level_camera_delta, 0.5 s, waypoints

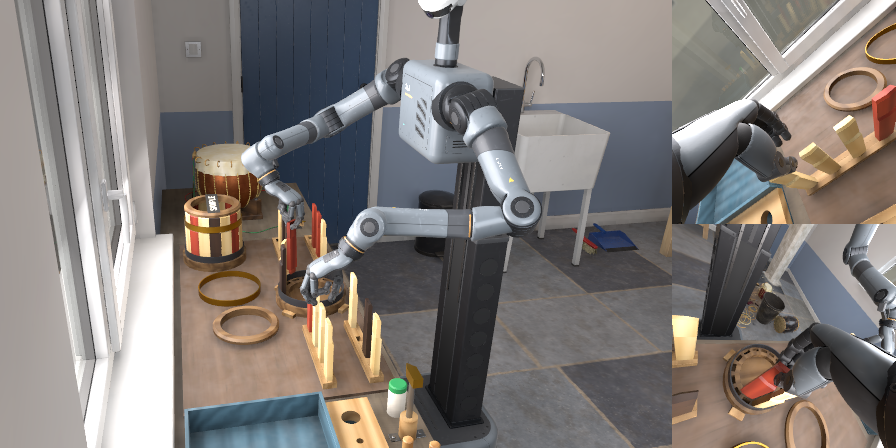R -112 742 1715, 4 100 -1, 88 -4 -48, 5, tips 16 36 123, 25 59 124, 6 57 125, -13 42 57. L -9 756 1300, -1 100 0, 98 1 18, 26, tips 17 -25 123, 25 -68 124, 6 -68 124, -13 -40 66. Base. Camera 980, 1 40 92, 100 -3 0

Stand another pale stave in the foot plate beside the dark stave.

R498501493500499500495t506537481i499482493m500480489r500499500 L518520450500494499501t500501500i500500500m500500500r500499499 B500500500
